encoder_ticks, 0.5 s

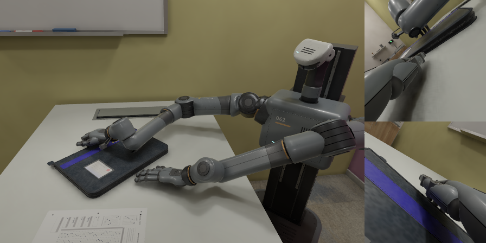R joints 39 75 -39 76 28 -88 93, 588 -667 743, 3 -30 -95, 10 -95 31, 0, tips 67 95 79, 27 81 104, 6 85 111, -16 79 106. L joints 113 9 -114 75 80 1 45, 561 -309 712, 11 -30 -95, -30 90 -32, 27, tips 58 -103 74, 33 -141 99, 6 -153 101, -22 -144 97. Torso joints 362. Camera 1057 141 1349, -71 -53 -47, -61 79 2
2495,2907,1604,2911,2365,1046,3102,0,67,95,79,27,81,104,6,85,111,-16,79,106,3330,2156,749,2905,2960,2056,2559,27,58,-103,74,33,-141,99,6,-153,101,-22,-144,97,362

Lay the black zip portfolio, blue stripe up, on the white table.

2488,2904,1610,2942,2361,1020,3117,0,67,95,79,27,80,104,6,85,111,-16,79,105,3375,2082,699,2851,3005,2090,2601,27,58,-103,74,33,-144,95,6,-152,102,-22,-144,97,362
